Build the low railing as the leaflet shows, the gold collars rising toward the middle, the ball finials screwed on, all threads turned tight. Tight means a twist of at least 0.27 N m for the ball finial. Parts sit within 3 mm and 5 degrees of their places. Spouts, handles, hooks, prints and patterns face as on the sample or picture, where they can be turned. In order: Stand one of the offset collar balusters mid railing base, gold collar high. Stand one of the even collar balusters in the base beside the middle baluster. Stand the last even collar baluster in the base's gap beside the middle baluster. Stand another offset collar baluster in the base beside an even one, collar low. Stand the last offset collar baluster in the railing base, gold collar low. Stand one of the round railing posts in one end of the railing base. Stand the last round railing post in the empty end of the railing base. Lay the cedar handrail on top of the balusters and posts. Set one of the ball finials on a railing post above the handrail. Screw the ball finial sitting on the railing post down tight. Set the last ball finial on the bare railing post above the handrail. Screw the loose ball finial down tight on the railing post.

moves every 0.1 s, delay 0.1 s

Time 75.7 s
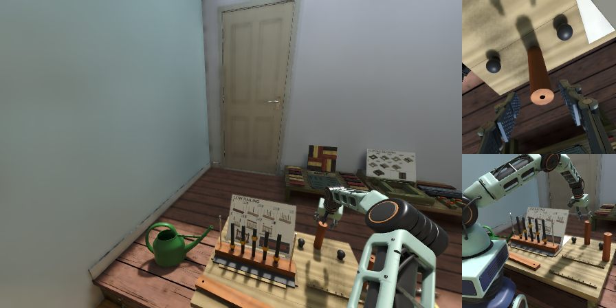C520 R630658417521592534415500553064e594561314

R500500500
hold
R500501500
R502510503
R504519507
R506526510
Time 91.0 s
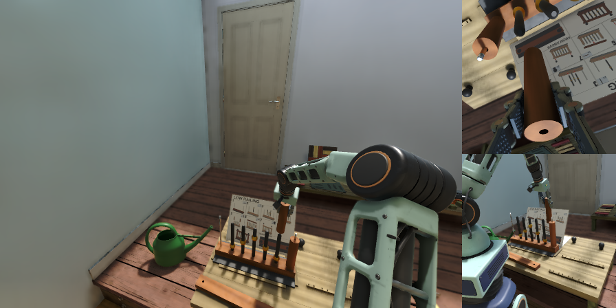C520 R565629408516592536412497547039e566526304

R452480508501495500500
R452480507500495500500
R450481506500494501500
R450481506500494500500
R449481505500495500500
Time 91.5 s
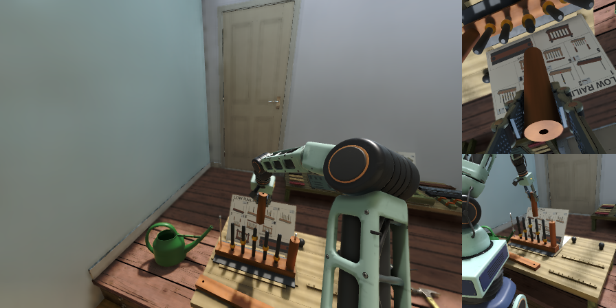C520 R539618412512592538407497537039e557524306

R450483504500495500500e484502509
R450484503500494500500e485503510
R449484502499494499500e482504511
R447485502499494499500e480506513
R447489502499494499500
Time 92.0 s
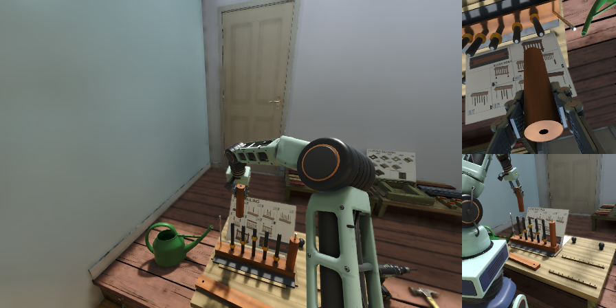C520 R511609414509592538404498528039e547525312

R449491502499494500500
R456496502500494500500
R467501502500495500500
R482507501500496500500
R493509501
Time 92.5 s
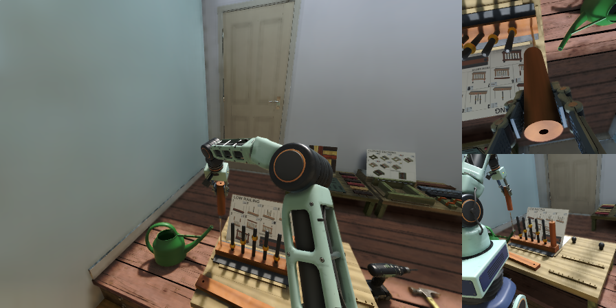C520 R488606415507593537402500518039e536529319

R499507500500499500500
hold
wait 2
R500500500
R500502500
R500505500
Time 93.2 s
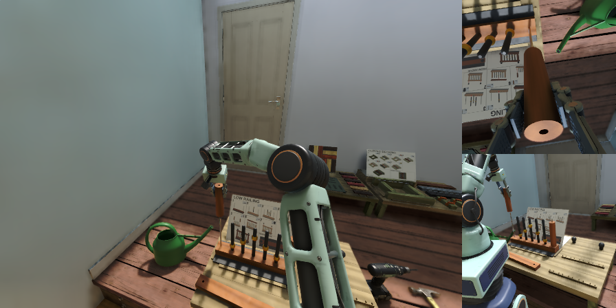C520 R487609415506593537401500517039e535530320

R500507500
R500508499
R500508499
R500505500
hold
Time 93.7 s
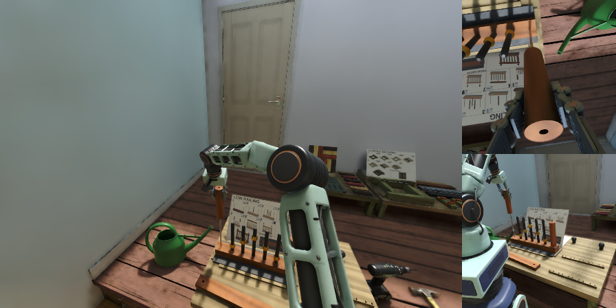C520 R487613415506593537401500517039e535531320

hold
hold
R500510500e503504504
R500522500e503507507
R500535500e501509509
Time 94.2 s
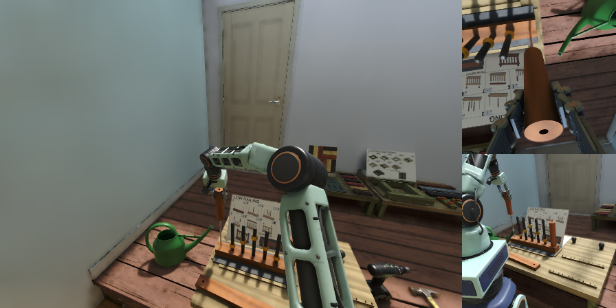C520 R487618415506593537401500517039e536532322

R500541500
R500544500
R500545500
R501546499
R501545500e498517514
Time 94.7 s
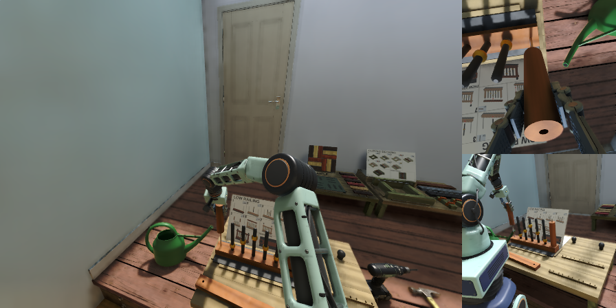C520 R487639415506593537401500517039e535538327

R500544500
R500543500
R500535499
R500526499
R500518500
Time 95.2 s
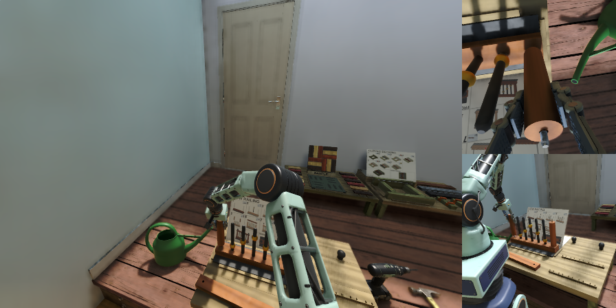C520 R487662415506593537401500517039e532547334

R500512500
R500506500
hold
hold
R500501500499500500517
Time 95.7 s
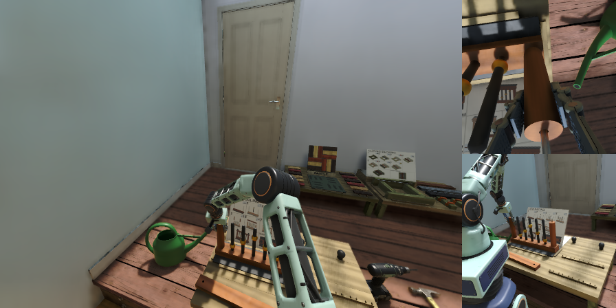C520 R487666415506593537401500517039e530550336

hold
hold
hold
hold
hold
R500495498
